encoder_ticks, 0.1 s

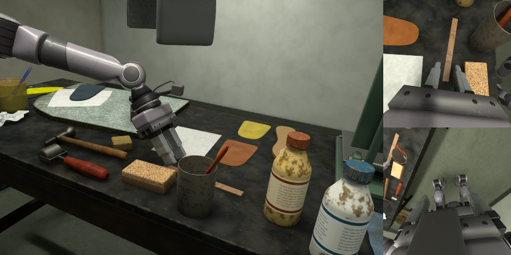R joints 125 9 -89 91 -56 95 -96, 341 2 352, 0 0 -100, 0 -100 0, 94. L joints 38 73 -55 94 100 -46 137, 472 370 36, 39 -44 -81, -75 -66 0, 33. Torso joints 295. Camera 293 -194 357, 33 86 -38, 94 -33 6
3467,2156,1031,3089,1416,3129,953,94,2477,2881,1424,3119,3184,1526,3605,33,295

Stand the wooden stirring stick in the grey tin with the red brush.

3467,2156,1031,3089,1416,3129,953,94,2469,2878,1421,3117,3182,1535,3601,33,295
